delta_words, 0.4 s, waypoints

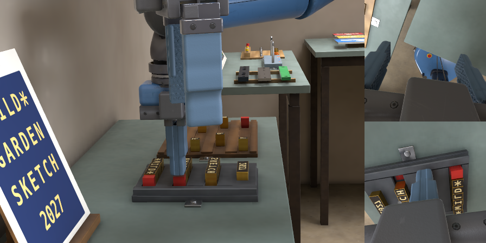R -18 253 842, 0 100 0, -99 0 12, 0. L 5 97 521, 0 100 0, -14 0 99, 94. Base. Camera 1125, -1 22 98, 100 5 0

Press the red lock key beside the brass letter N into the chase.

R down 15 tipaway 0 L right 0 B500500500
